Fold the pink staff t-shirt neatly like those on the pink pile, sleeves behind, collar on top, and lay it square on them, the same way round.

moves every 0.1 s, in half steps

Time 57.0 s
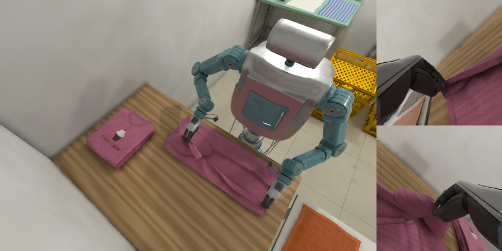C556 R502739389470587460447450431000t516542622i521557625m504556624e522710498 L593751307469587461553550569000t517457622i520443625m504447623e687725374

R523542533487500510500e562510540 L511518514486498508500
R521544530491502507500e563512532 L510516513489500506500t500479490
R520542525495502507500i499491497 L510514513494500505500m500504498
R516540520497500505500 L507514509495500504500
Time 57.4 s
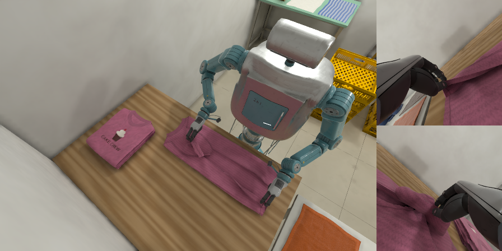C556 R506747395465582455450443435000t516542622i521557625m504556624e535712505 L595754310465582454550558565000t519457622i525444625m504449622e687726384

R514538517495500504500 L505514506495500504500
R510530513t501509497 L504510505t499478490
R506520508498500501500 L502506503498500501500
R502512503m501497499 L501504502m501504499
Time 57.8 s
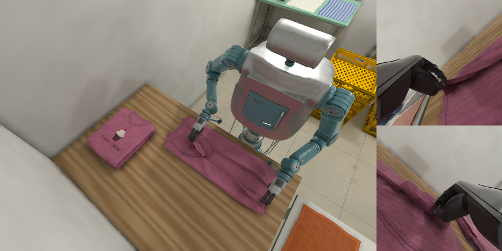C556 R508754398463580453451440437000t516542622i521557625m504556624e543714507 L596756311463580452549560563000t519456622i525443625m504450622e686726389

Li495518492
Ri500490496
Li494519492m500504498
hold
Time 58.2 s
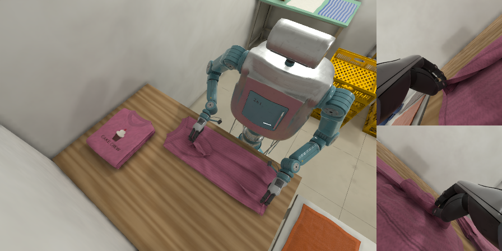C556 R508754398463580453451440437000t516542623i521557625m504556624e544714507 L596756311463580452549560563000t518456622i522443625m505450623e686726389

Li497520492
Li503521491
hold
Lt501478489
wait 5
Ri499491497m500497499 Lt500480491i503520492
Rt500501499i499497498m500502500 Lt499491496i504512496m500495501
Rt499489501i500507500m500509501 Lt498509501i503498499m500489502
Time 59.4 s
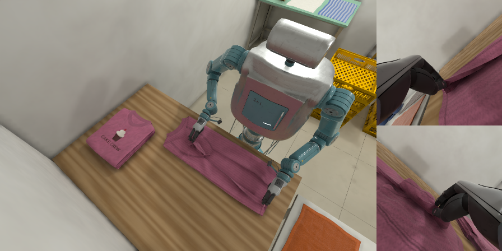C556 R508754398463580453451440437001t516541623i521557625m504557624e544714507 L596756311463580452549560563000t519456622i517442626m504451622e686726389

Rt499483502i500512500m500512501 Lt496520502i502489500m500484503
Rt499484502i500512501m500510501 Lt496521502i502487500m500484502
Rt500491501i500506501 Lt498513501i502490500m500489501
Rt500497500i500502500 Li501497500
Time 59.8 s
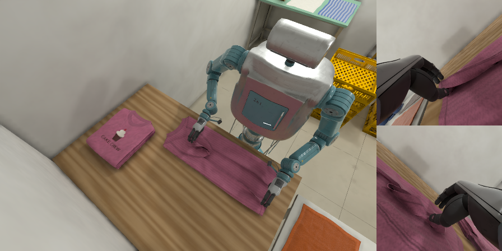C556 R508754398463580453451440437029t515525624i521569625m504569625e544714507 L596756311463580452549560563029t515475624i521431625m504433625e686726389

Lt500501500
Lt500499500
Lt500499500
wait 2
R502494503502498499500 L501492502500502497500e515494483
R504486505504496499500 L504484505501504494500e527488469
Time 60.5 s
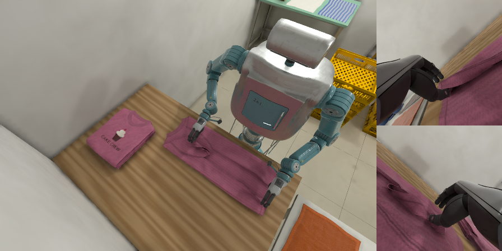C556 R509754398464580453451441436030t515524624i521569625m504569625e543713507 L596755311464580452549560563030t515476624i521431625m504431625e687726388

R506480508509496498500 L506476508504508492500e535482457
R508476507510494497500 L505472509504512489500e538476445
R505480503515488496500 L501476507506516485500
R500486497518484496500 L497484500505520484500
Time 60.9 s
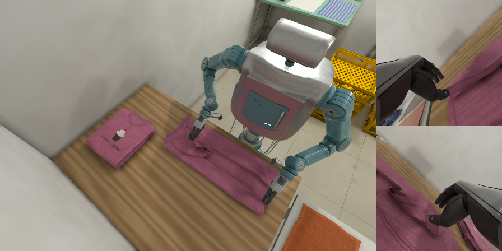C556 R510750399468585457454447429030t515524624i521569625m504569625e534708509 L597750313467584457559554560030t515476624i521431625m504430625e695721376

R497490492519482498500 L495490497506524482500
R494490489517480499500 L493492495506526482500
R493492488516480498500 L491492495506526482500
R492494486518480496500 L488492491506524482500
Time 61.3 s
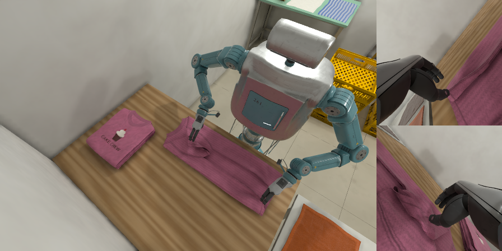C556 R509748398474590465464457417030t515524624i521569625m504569625e519700506 L595749313471590467575543550030t515476624i521431625m504430625e699712357

R490494485518480496500 L490494490506524482500
R489494483518480496500 L490496490505526481500
R489496483518480496500 L490496490506526482500
R489496483518480496500 L487496490506526482500
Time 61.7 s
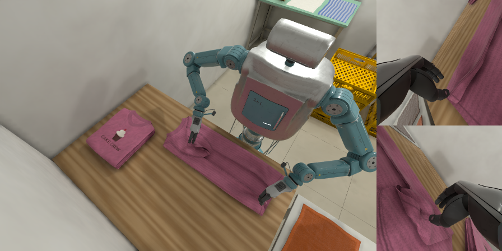C556 R507747395481595474476469408030t515524624i521569625m504569625e507693500 L593748311479594475588530537030t515476624i521431625m504430625e697703342

R489498483516482498500 L488498491506526482500
R490498485516482498500 L488498491506526485500
R492500483515480496500 L491500492507526487500
R490502485512482493500 L489502493509526488500
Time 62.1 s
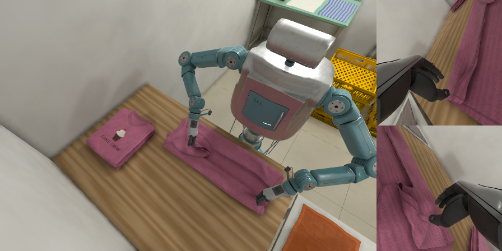C556 R506747391486597483489481402030t515524624i521569625m504569625e500689493 L591748309486597482596518520030t515476624i521431625m504430625e692696333

R490504485512482493500 L489502493510528490500
R490506485512482493500 L489504493510528490500
R492508483511482494500 L490506490507528489500
R492510483511482494500 L488508491507528489500
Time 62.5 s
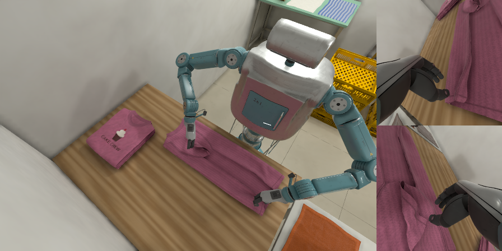C556 R504748388492599490501490401030t515524624i521569625m504569625e497688487 L589749308491599490600509501030t515476624i521431625m504430625e686692327

R491510482512482493500 L489508493510528490500
R491512482512482493500 L489510493510528490500
R490512485511484494500 L489510493508526491500
R492512486509486495500 L491508495507522492500
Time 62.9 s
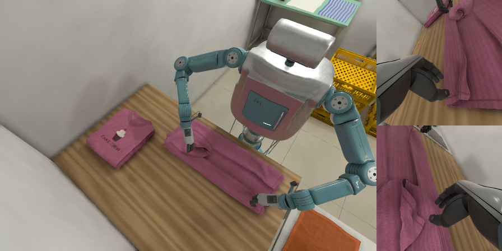C556 R502751385498600498514498401030t515524624i521569625m504569625e495689480 L587751306497600498598502481030t515476624i521431625m504430625e678693324

R494510489505490496500 L493506495503518495500
R497506492503494498500 L495506497502512496500
R499502496502496499500 L497502500502506499500
hold
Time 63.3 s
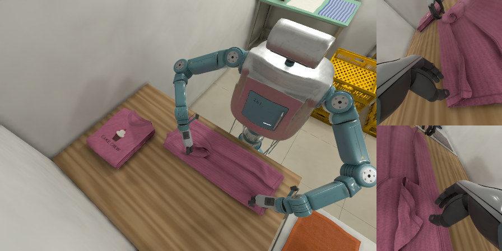C556 R501752383500600500519500402030t515524624i521569625m504569625e494690477 L586752306500600500596500472030t515476624i521431625m504430625e674693323

L500500500
hold
hold
R495504497 L500504500500502500500
R489510493500498500500 L500510500500504500500
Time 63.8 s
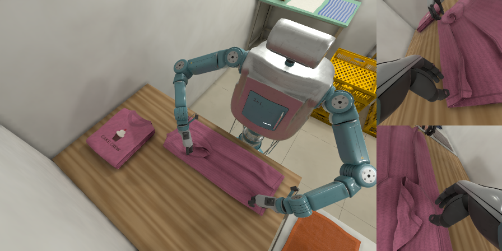C556 R500753383500600500520500402030t515524624i521569625m504569625e494690476 L586752306500600500596500471030t515476624i521431625m504430625e674694323

R485518491500494500500 L497516500500506500500
R488522494500492500500 L498522501500506500500
R498526504500492500500 L504528505499508498500
R507526515501492502500 L507530509499506498500
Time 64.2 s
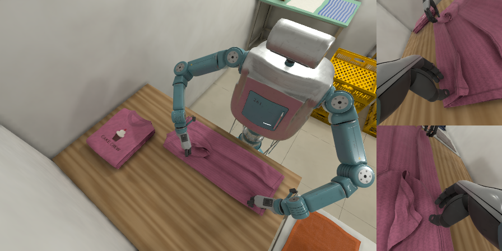C556 R499758383500600501525501403030t515524624i521569625m504569625e495692474 L587758306500600500594500466030t515476624i521431625m504430625e672695324

R516518523 L510520513500504500500
R518506526500498500500 L512508516
R522500531 L515502519500502500500
R526500533500498500500 L515502519
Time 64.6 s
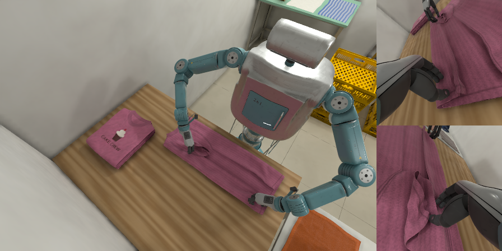C556 R503759389499600501527501404030t515524624i521569625m504569625e495691479 L589759310500600500594500465030t515476624i521431625m504430625e674696325

R526500533 L516502520500502500500
R527500535500498500500 L517502522
R527500535 L517500522500502500500
R527500535502498499500 L514500522
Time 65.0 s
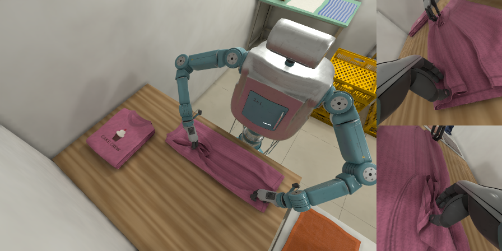C556 R509759396499600501528501404030t515524624i521570625m504569625e496688485 L593760314500600499593500463030t515476624i521431625m504430625e679696326

R526500536502498499500 L516500520502502499500
R526502536500496500500 L516500520e518488501
R528502539 L517500522
R529500541500496500500 L518502524
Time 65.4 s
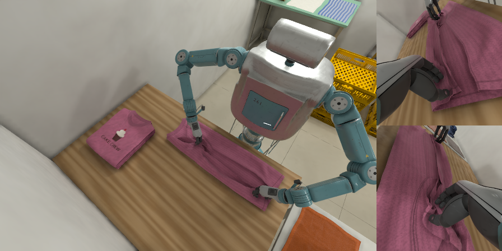C556 R515759404499600501530501405030t515524624i521570625m504569625e497684491 L596760319500600500593500463030t515476624i521431625m504430625e683694326

R529500541 L520502525
R529502541i500499500 L518502524
R527502537500496497500 L514500522
R522500531 L512500519
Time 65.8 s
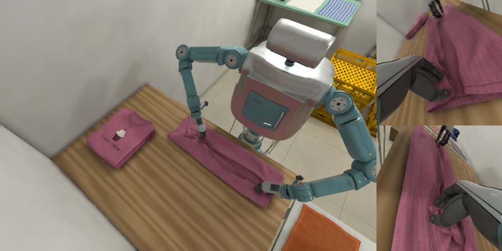C556 R520759412500600501532501405030t515524624i521569625m504570625e497679496 L600760324500600500593500463030t515475624i521431625m504430625e687692328

R517500522500498500500 L510500513
R514498517500498500500 L508498507
R509492511 L504490505
R509482505 L502482503
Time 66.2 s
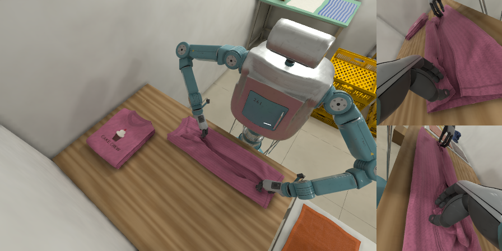C556 R523758415500600501533501406030t515524624i521569625m504570626e498676498 L601759325500600500593500463030t515475624i521431625m504430625e689691328

R508468501 L503470500
R510458500 L503458500
R509456498 L502454499
R508460497 L500458500
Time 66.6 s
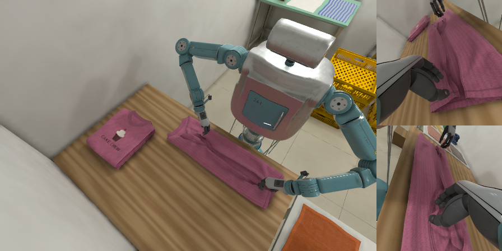C556 R525750415500600501533501406030t515524624i521569625m504570626e497671499 L602750325501600500593500463030t515475624i521431625m504430625e691688327

R505468496 L502468499
R505476496 L500478500
L500488500
R500496500
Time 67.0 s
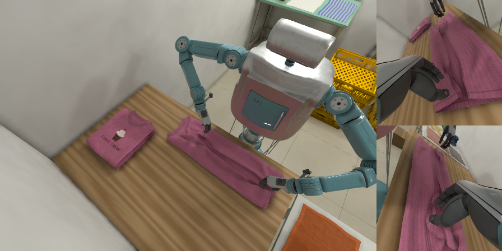C556 R526746415500600501533501406030t515524624i521569625m504570626e497669499 L602746325500600500593500463030t515475624i521431625m504430625e692686327

hold
hold
hold
R500500497500498500500i500501500 L500500500498496501500
R499500496t500499500m500501500 L500500500498490501500t500501500
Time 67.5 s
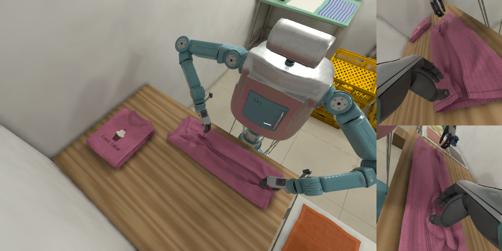C556 R526745414500600501534501406030t515524624i521569625m504570626e497669499 L602746325500600500593500464030t515475624i521431625m504430625e692686327

R496500495500496500500i500501500 L503500500500484500500
R496500495500496500500t500498500i500502500m500502500 L504500499500480500500
R498502494500494500500m500501500 L503502498500476500500
R498502494500494500500t500498500i500502500m500502500 L503502498500472500500i500499500m500499500
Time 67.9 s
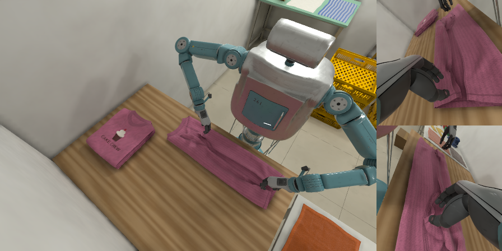C556 R525746413500600501537501407034t515523624i521571625m504571626e497670499 L602746325500600500597500477031t515476624i521431625m504430625e694685328

R495504494500494500500m500501500 L504502499500470500500
R495504494500494500500t500498500i500502500m500502500 L503502498498470501500t500501500
R498504494500494500500 L503504498500470500500
R498504494500494500500t500498500i500502500m500502500 L503504498500470500500
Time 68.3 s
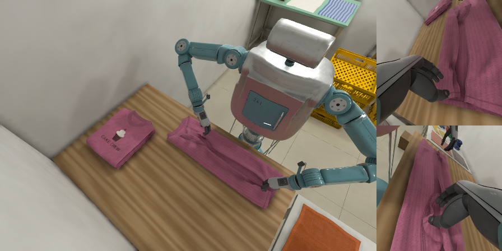C556 R524746412500600501541501409038t515521624i521573625m504573626e496672497 L603747325500600500600500499032t515477624i521430625m504430625e697684329

R497506492498492501500i500501500 L504506499500468500500
R497506492498492501500t500498500i500502500 L504506499500468500500i500499500m500499500
R496506495500494500500i500501500m500501500 L502506499500470500500
R496508495500494500500t500498500i500502500m500502500 L502506499500470500500t500501500
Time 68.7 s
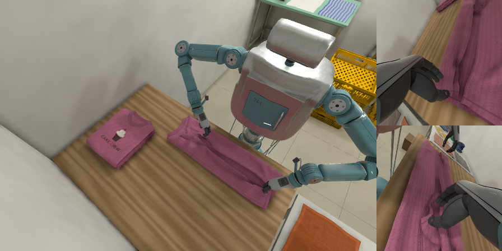C556 R524748411499600500546500411041t515519624i521575625m504575626e496674496 L604748324500600500598500522033t515477624i521429625m504429625e698686331

R498508494500494500500i500501500 L502506499498470501500
R498508494500494500500t500498500i500502500m500502500 L502508499498470501500
R496510495500494500500i500501500 L502508499500470500500
R498510497500494500500t501498500i500502500m500502499 L502510499500470500500i500499500m500499500
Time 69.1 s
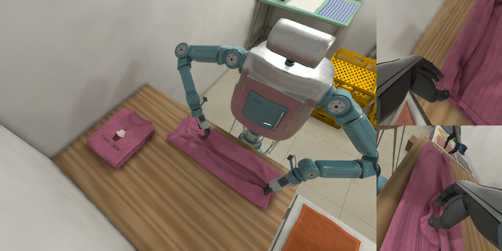C556 R523749410500600500550500413045t515517624i521577625m504577626e496676495 L604749324500600499590500543034t514478624i521429625m504429625e698690334

R499510496500494500500 L502510499500470500500e495518507
R498510494500494500500m500501500 L503510500500470500500
R498512494500494500500t500499500 L502512499500470500500
R499516496500494500500 L502516499500470500500
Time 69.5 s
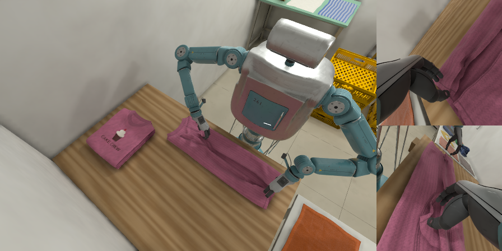C556 R523752408500600500553500415047t515516624i521578625m504579625e496679493 L605752324500600500579500562035t514478624i521428625m504428625e697695336

R500520497500494500500 L502520499500474500500
R499522498 L500520497500476500500
R499518498500498500500 L500518500500482500500
R499512498 L500512500500488500500
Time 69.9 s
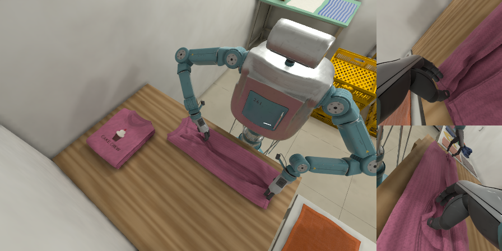C556 R523756408500600500556500417048t515516624i521578625m504578625e497682492 L605756323500600500567500574035t514478624i521428625m504428625e695701339

R499506498 L500508500499494498500
hold
hold
hold
R500502500 L500502500
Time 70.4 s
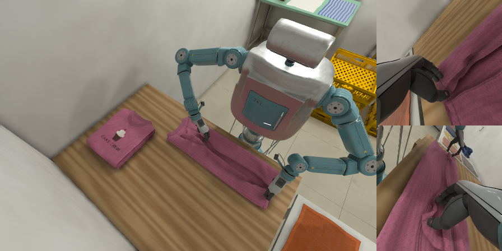C556 R522757408500600500556500417048t515516624i521578625m504578625e497682492 L605757323500600499565500576035t514478624i521428625m504428625e694702339

R500506500 L500508500
R500508500 L500512500
R500510500 L500512500
R500510500 L500510500
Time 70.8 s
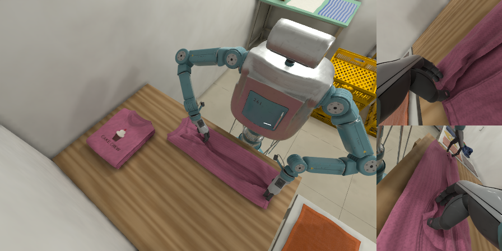C556 R522758408500600500556500417048t515516624i521578625m504578625e497683491 L605759323500600500565500576035t514478624i521428625m504428625e694703340

R500510500 L500510500
R500510500 L500512500
R501508502 L500510500
L500506500
